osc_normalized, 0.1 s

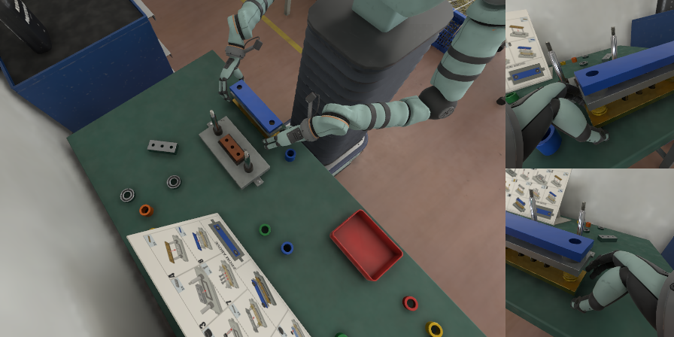R 433 -127 846, 8 57 -82, 100 -1 9, 50, tips 12 8 105, 20 73 105, 5 68 105. L 434 75 841, 7 -57 -82, -100 0 -9, 52, tips 13 -7 105, 20 -74 106, 5 -70 106. Base. Camera 693 358 1560, -18 -31 -93, -80 60 -5

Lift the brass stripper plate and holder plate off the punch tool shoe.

[0.002, -0.018, 0.078, 0.000, 0.000, 0.000, -0.50, 0.000, 0.000, 0.000, 0.000, -0.006, 0.000, 0.000, 0.000, 0.000, 0.002, 0.006, 0.036, 0.000, 0.000, 0.000, -0.50, 0.000, 0.000, 0.000, 0.000, 0.000, 0.000, 0.000, 0.000, 0.000, 0.000, 0.000, 0.000]
